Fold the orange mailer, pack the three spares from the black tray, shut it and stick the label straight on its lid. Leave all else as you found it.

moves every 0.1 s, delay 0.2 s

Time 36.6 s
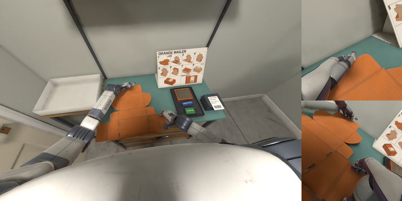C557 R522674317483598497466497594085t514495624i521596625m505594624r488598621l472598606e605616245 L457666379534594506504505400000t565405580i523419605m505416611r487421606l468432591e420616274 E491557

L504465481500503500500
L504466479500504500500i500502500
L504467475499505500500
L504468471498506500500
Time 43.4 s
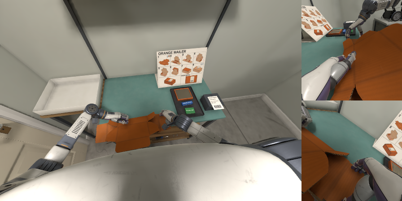C557 R522673318483598497466497594085t514496624i521596625m505594624r488598621l472598606e604616247 L447672307531585456413506451000t565405580i523416607m504419607r487422605l469432591e395618241 E491557

Li500503498
Lm499494510
hold
hold
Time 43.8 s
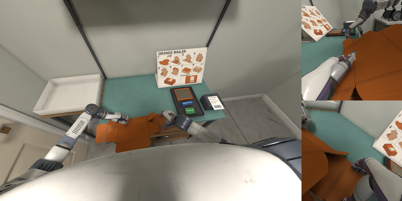C557 R522673318483598497466497594085t514496624i521596625m505594624r488598621l472598606e604616246 L447672307530585457413506451000t565405580i523419605m504419607r487422605l469432591e395618241 E491557

Lr499498503
Lm499493510
hold
L500523489r499497503
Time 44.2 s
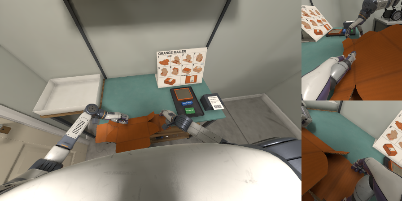C557 R522673318483598497466497594085t514496624i521596625m505594624r488598621l472598606e604616246 L447672307530585457413506451000t565405580i523419605m504419607r487422605l469432591e395618241 E491557

L500524489
Lm499493510
hold
Lm499492510
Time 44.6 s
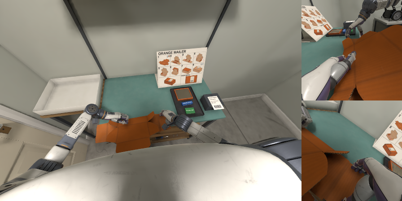C557 R522673318483598497466497594085t514496624i521596625m505595624r488598621l472598606e604616247 L447672307530585457413506451000t565405580i523419605m505419607r487421605l469432591e395618241 E491557

hold
Lr498498504
hold
hold
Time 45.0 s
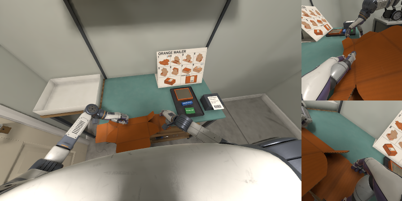C557 R522673318483599497466497594085t514496624i521596625m505595624r488598621l472598606e604616247 L447672307530585457413506451000t565405580i523419605m505419607r487421605l469432591e395618241 E491557

hold
Lm498491509
hold
hold
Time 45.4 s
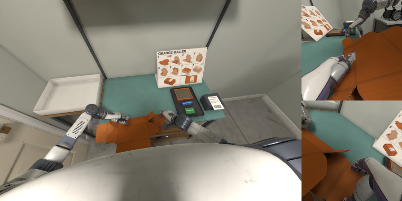C557 R522673318483598497466497594085t514496624i521596625m505595624r488598621l472598606e604616247 L447672307530585457413506451000t565405580i523419605m505419608r487421605l469432591e395618241 E491557

L500508492492500503500
L500495494492499503500m498490509
L499485500493499502500m499491508r500500502
L497477511496499501500r501502498
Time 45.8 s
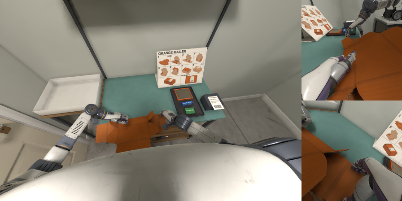C557 R522673317483598497466497594086t512495624i521596625m506594624r488598621l472598606e604616246 L447671305530585456413504450000t565405580i523419605m504414612r485419608l469432591e395617240 E491557

L494479522498498500500m500500501r501502497
L490486529499498500500m501502499
L487495532500498500500m501506496
L485501533500498500500m501506495
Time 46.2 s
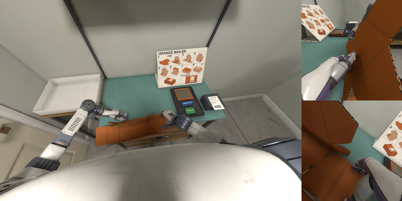C557 R522673317483599497466497594086t512494624i521596625m506594624r488597621l472598606e605616246 L445663310531583454415502448000t565405580i523419605m503409617r486421607l469432591e393616243 E491557

L483505532500498500500
L481505530501497500500m501502498
L477503526
L473501523501498500500
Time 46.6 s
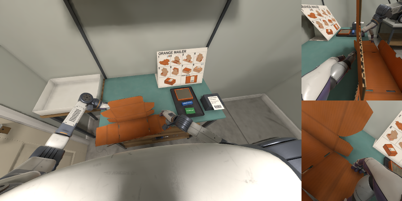C557 R522673317483599497466497594086t512494623i521596625m506594624r488597621l472598606e605616246 L439663322532583455416503446000t565405580i523419605m504416612r486421606l469432591e395614253 E491557

L471499521501498500500
L473499519501497500500
L482500513
hold
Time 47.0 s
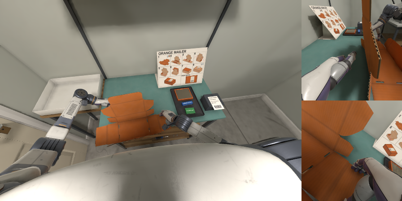C557 R522673317483599497466497594086t512494623i521596625m506594624r488597621l472598606e605616246 L428663331534584457418504443000t565405580i523419605m505416611r486421606l469432591e395611260 E491557

hold
hold
hold
hold
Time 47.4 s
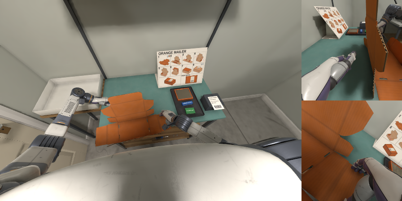C557 R522673317483599497466497594086t512494623i521596625m506594624r488597621l472598606e605616246 L425663333535584458419504442000t565405580i523419605m505416611r486421606l469432591e395609263 E491557

L501502502
hold
L501502502
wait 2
Lt502502501i500500502
Lt511520513i500495512m500497503r501499502
Lt507551532i499484519m499492508r501493508l501495506
Lt480578542i499473514m499486511r501482513l502483514
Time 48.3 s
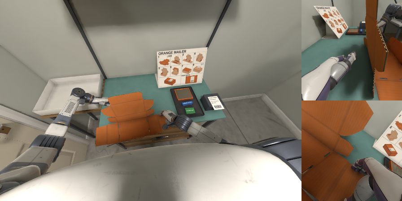C557 R522673317483599497466497594086t512494623i521596625m506594624r488597621l472598606e605616246 L425663333535584458419504442000t566406581i523419606m505416611r486421606l469432591e395609263 E491557

Lt443585530i498483506m499482510r501479512l502467510
Li499494501r500483507l502471503
Lt469532499m500493502l502484497
Lt492513497r500495500
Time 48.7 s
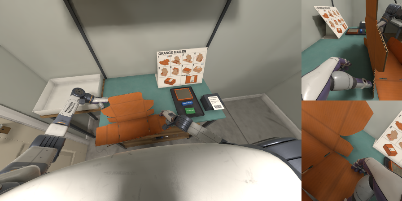C557 R522673317483599497466497594086t512494623i521596625m506594624r488597621l472598606e605616246 L425663333535584458419504442082t538492626i521393624m504397624r488401620l470404605e395609263 E491557

Lt494505498r500497500
Lt495502499
hold
R503513498 L496503501501501502500t499498500i500501500m500501500r500502500l499499499
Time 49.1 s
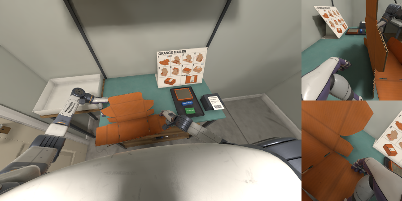C557 R522673317483599497466497594086t512494623i521596625m506594624r488597621l472598606e605616246 L425663333535584458419504442096t517512623i521395624m504394625r487393622l472398603e395609263 E491557

R503507498t503503501 L488507498505504507500
R502501499t503502501i500501501e502498497 L482511496507506511500t500497501i500502501m500503500r500503500l499499500
R502495500m498502501e503497499 L480512494509506512500m500502500
R501489500m498502501e503497501 L484510495507505509500l500498499
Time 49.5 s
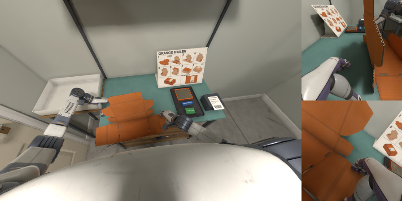C557 R523673316483599496466498594085t512496624i521596625m506596624r488597621l472598606e605616245 L421665332528587460417502445096t515511623i521396624m504395625r487395622l472400604e394609262 E491557

R500485500e503497501 L491505497504502505500
R495487498501497500500t500511500i500490500m500488500r500488500l500492503e503497506
R488492497501489499500m500488500r500487500e503496513
R482496495501483498500t500510500i500491500m500489500r500495500l500492503e503496520
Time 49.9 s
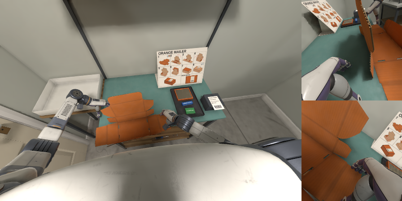C557 R523669316483598497467497594086t515497625i521597626m504598625r488597621l472598606e606615245 L416668330517593466414497449096t515509624i521397625m504396625r487396622l472397603e391608258 E491557

R481497494502481498500t500503500i500498500r500497500l500495501
R480497494502481499500t500502500i500497500
R480497493502481499500
R479498494502481498500
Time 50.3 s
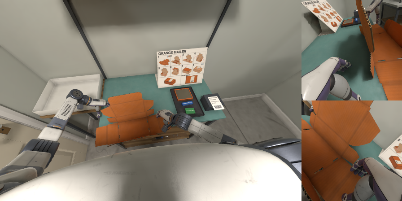C557 R516667313486599496446496584063t515508625i521587626m504585625r488587621l473587609e607613251 L416668330517593466414497449096t515509624i521397625m504396625r487396622l472397603e391608258 E491557

R479498494501481498500t500504500m500498500
R479498495501481499500t500501500m500500499 L500501500
R480498495502481499500t500505500i500498500m500499500
R480498495502481499500t500499500i500500499m500501500
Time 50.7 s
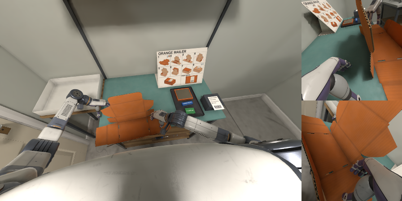C557 R508666311490599495426496567059t515510625i521585626m504584625r488585621l472587609e606613261 L416668330517593466414497449096t515509624i521397625m504396625r487396622l472397603e391608258 E491557

R479498496501481499500
R479498496501481498500i500501500
R479498496502481498500
R479498496502482499500
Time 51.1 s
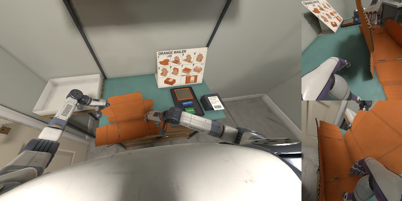C557 R500665309493600495411496545059t515510625i521584625m504584625r488585621l472587609e602612271 L416668330517593466414497449096t515509624i521397625m504396625r487396622l472397603e391608258 E491557

R479498496501482499500
R479498495501482498500
R479498495502481498500
R479498495502481499500
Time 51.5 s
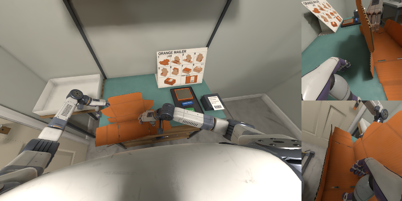C557 R491664308497600496402498521060t515510625i521585626m504584625r488585621l472587609e596612281 L416668330517593466414497449096t515509624i521397625m504396625r487396622l472397603e391608258 E491557

R479497495502481499500
R480497495501481498500
R480497495501481498500
R484504496501485499500
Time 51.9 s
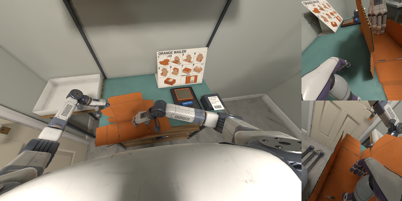C557 R483663306500600499400500494060t515510625i521585626m504584625r488585621l472587609e588611290 L416668330517593466414497449096t515509624i521397625m504396625r487396622l472397603e391608258 E491557

R491516498
R498525499
R501525499500500500500
R501521499
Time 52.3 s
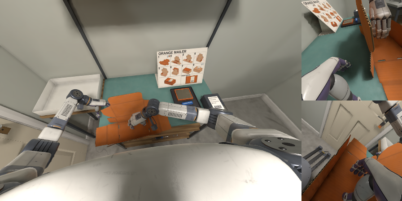C557 R478667304501600500403501477060t515510625i521585626m504584625r488585621l472587609e580611295 L416668330517593466414497449096t515509624i521397625m504396625r487396622l472397603e391608258 E491557

R500515500
R499511500
hold
R501507502500501499500
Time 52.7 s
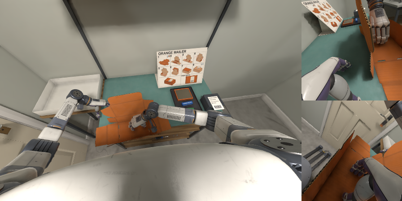C557 R477673304501600500403501477058t515510625i521583625m504583625r488585621l472587609e578613293 L416668330517593466414497449096t515509624i521397625m504396625r487396622l472397603e390608258 E491557

R501507504500503498500
R501507505500504498500i500503500m500502501
R500507507501505499500i499503500
R500507508501506499500
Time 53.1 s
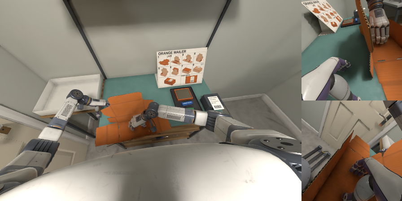C557 R477673305500600500402500479059t515509625i522582625m504583625r488585621l472587609e578613293 L416668330517593467414497449096t515509624i521397625m504396625r487396622l472397603e390608258 E491557

R500507507501506498500i498503500m499502501
R501507506
R502507505500502499500t499501499m499502501
R502509504t499501499i499501500
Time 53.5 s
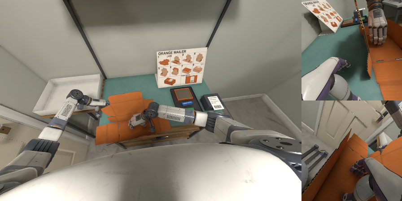C557 R476673307500600500401500485061t516509625i521585625m505584625r488585621l472587609e578614293 L416668330517593467414497449096t515509624i521397625m504396625r487396622l472397603e390608258 E491557

R502512504
R502513503t498501500
Rm498503501
hold
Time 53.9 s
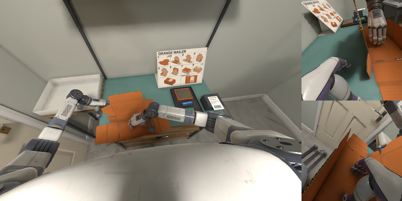C557 R476674307499600500401499486062t516508624i521585625m505584625r488585621l472587609e578614293 L415668330517593467414497449096t515509624i521397625m504396625r487396622l472397603e390608259 E491557

Rt497503500
Rt497503501
Rt497504501i500500501m499504502
hold
hold
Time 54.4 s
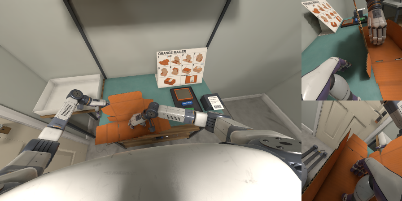C557 R476674307499600500401499486062t516508624i520585625m504584625r488585621l472587609e578614293 L415668330517593467414497449096t515509624i521397625m504396625r487396622l472397603e390608259 E491557

Rt496504500 L498501503
hold
Rt497503500i500502500m499502501
Rt499507500i500499500m500499500
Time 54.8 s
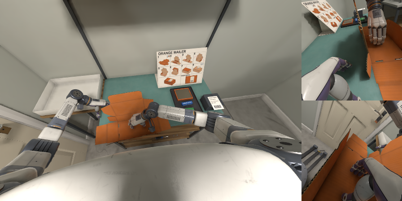C557 R476674307499600500401499486061t516508624i521585626m504584625r488585621l472587609e578614293 L415668331517593467414497449096t515509624i521397625m504396625r487396622l472397603e390608259 E491557

Rt499510500i500497500
Rt499509500 L499502499t500499500i500501500m500502500r500501500l500501501
L498503482500493500500
Rt499508500i500498500 L498504465499486500500t500497500i500503500m500504500r500503500l500503501
R503513503501501498500 L499505456499482500500t500493502i500503501m500502501r500503500l500502501
Rt498507500 L502503460500482500500t500495500i500504500m500505500r500505500l500500501
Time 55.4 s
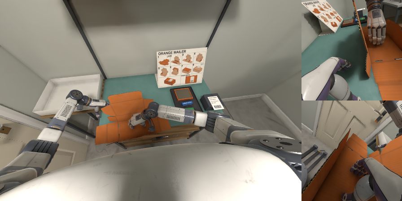C557 R476674307500600500401500486061t517508625i521585626m504583625r488585621l472587609e577614292 L415668328518593467416497446095t515508624i521398625m504398625r487397622l472398604e389609255 E491557

L506503468499482500500t500493501i500503500m500502500l500502501
Rt499506500i499499500 L509503475499482500500t500498499i500502499m500503499r500504500l501500500
L510503479499481500500i500499500m500501500r500505500l500505503
Rt498505500 L511503479499481501500t500492501i500504501m500503500
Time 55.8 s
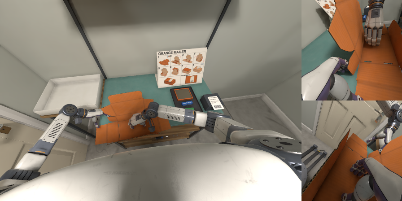C557 R476674308500600500401500487061t517508625i522584625m504583625r488585621l472587609e578614293 L416669312525593472432496427084t515502625i521403626m504402625r488402622l472401605e383609231 E491557

Ri499500500 L515503480500481501500t500480501i500511502m500505501r500503500
Rt498504500m500501500 L518502483501480502500t500477501i500513502m500506501
L520501485502480502500t501471496i500518500m500510499r500503500l500503501
L521501486502480503500t502475494i500519498m500512499r500505500l500504502e522508464
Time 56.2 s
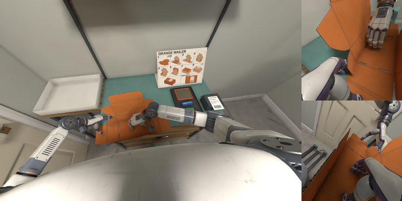C557 R476674307500600500401500487061t517508624i522584625m504583625r488585621l472587609e578614293 L421670304530593479454495412073t515493625i520405626m504405625r488407622l472406607e383607215 E491557

L524502491502480503500t499518499i501498498m500502499r500504500e534517467
L527502496503481504500t499525502i501493499m500499501r500504500l500504501e546524472
Rt498503500 L529502500503481505500i501488499r500502500l501502501
L529502502503481505500t500507500i501495499m500502500r500503500l500501500
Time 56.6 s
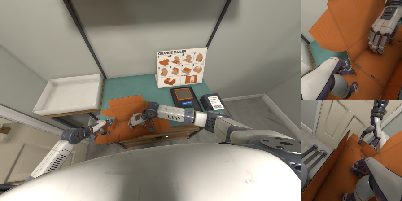C557 R476673307500600500401500487061t517508624i522585625m504583624r488585621l472587609e578614293 L430670298531595491480497402033t516468622i520423626m504417625r488411622l472409609e391610201 E491557

L526502506506483506500t500501500m500502500l500501500
L524503510509486507500t500497500i501503501m500504500r500504500l500504500
L523503513511488508500t500494500i500505501m500501500e562511489
L522504514511489509500t500487499i500509500m500502499r500503500l500503500e555507493
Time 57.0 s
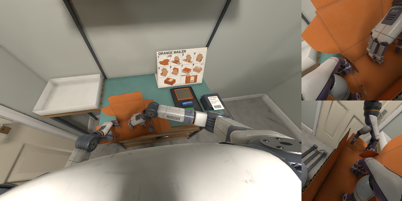C557 R476673307500600500401500487061t517508624i522585625m504583624r488585621l472587609e578614293 L441670298525597504507503400062t515491625i521413624m504415625r488414622l472412609e415619191 E491557

L520504518511493509500t501480497i500511499m500505499e542506500
Rt498502500 L516503522510496509500t500503500i501500500m500502500e529506507
Ri499500500 L510502518506499506500
Lm500497501
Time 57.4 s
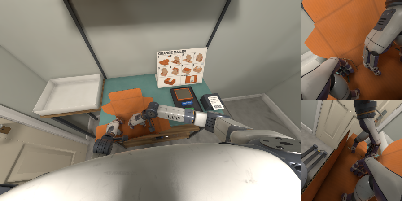C557 R476673308500600500401500487061t517508624i522585625m504583624r488585621l472587609e577614293 L448671304512597522520520404043t516478624i521423625m504419625r488418622l472416609e436623188 E491557

Li500498500
L499499501t500504500i500496500m500494500r500497500l500497500
L498488495498501499500m500494500e482497496
L497476488496501497500t500505500i500495500m500491500r500495500l500496500e466494494
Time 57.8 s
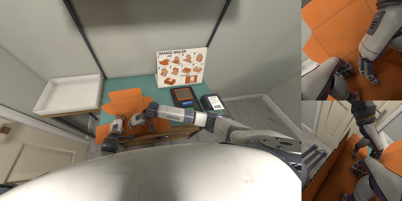C557 R476674307500600500401500487061t517508624i522585625m504583624r488585621l472587609e578614293 L451671308507596528520526406053t515487624i522419625m504420625r488418622l472416609e440624190 E491557

L492468486493500495500t500504500m500492500l501499500e458493497
L486467488491500493500t500506500i499494500r500495500l501499500e460495503
L481466493489501490500i499494500m500499500r500496500l500497499
L477470496488502488500t500506500i500494500m500498500r500494500l499493498
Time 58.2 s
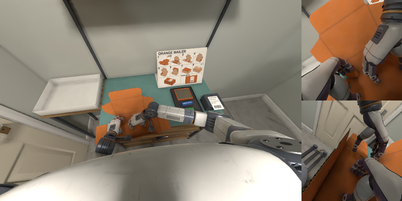C557 R476674307500600500401500487061t517508624i522585625m504583624r488585621l472587609e577614293 L450663303510597523520521404064t515492624i521414625m504411625r488413622l472412609e430622188 E491557

L469480501488501486500m500498500
L462494504490501484500t500506500i500495500m500495500r500495500l500494498
L459504509492500483500
L461511513493500483500t500505500i500495500m500494500r500495500l500496498
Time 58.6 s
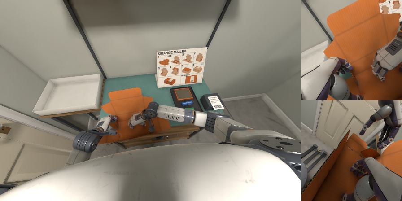C557 R476673307500600500401500487061t517508624i522585625m504583624r488585621l472587609e577614293 L441651300525596509521503402075t515498624i521408625m504408625r488407622l472406608e412619193 E491557

L472522521497499483500m500496500r500496500
L484532526501498485500t500505500i500496500m500495500r500495500l500495498
L499536526503498487500i500497500
L510534523505498488500r500497500l500496498e516515514
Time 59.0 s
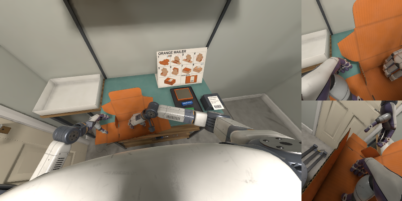C557 R476673307500600500401500487061t517508624i522585625m504583624r488585621l472587609e578614293 L428654304547588500520490402087t515504624i521402625m504402625r488402622l472404606e397614199 E491557

L524526517506499491500i500499500m500499500e523516508
L532517510507499494500e526514501
L529509501507500497500e521508492
L520507492507500498500
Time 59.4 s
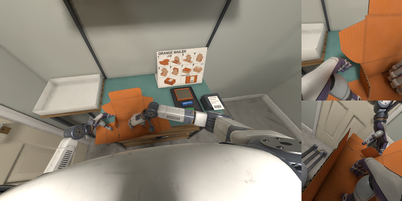C557 R476674307500600500401500487061t517507624i522584625m504583624r488585621l472587609e578614293 L431667313561579507520493402094t515508624i521398625m504399625r487398622l472399604e402619204 E491557

L511505486508500499500
L507505484508500500500
L503504489
L499502496502500501500i500502500r500504500l500503501
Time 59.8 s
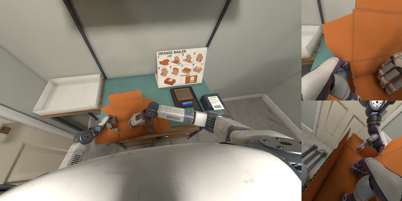C557 R476674307500600500401500487061t517507624i522585625m504583624r488585621l472587609e578614293 L440669311564576515520502402094t515508624i521398625m504399625r487398622l472399604e408620199 E491557

L486497501498500503500t500495501i500504501m500501500r500506500l500505502
L474492501496500505500t500489502i500506502m500503500
L473485497496499508500t500481503i500510502m500506500r500500499l500499500
L480481492497499509500t500479502i500511502m500506501r500501500l500500501
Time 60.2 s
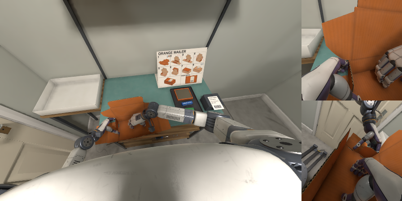C557 R476674307500600500401500487061t517508624i522585625m504583624r488585621l472587609e577614293 L439670308562576518520507402093t515507625i521400625m504399625r488401622l472402605e407618195 E491557

L486477489498499510500t500505498i500499498m500503500
L488475487499500509500t500512497i500495498m500503500r500504500
L489474487500500509500t500512497i500496498l500502501
L490477488500500509500t500504499i500499500m500501500l500502501
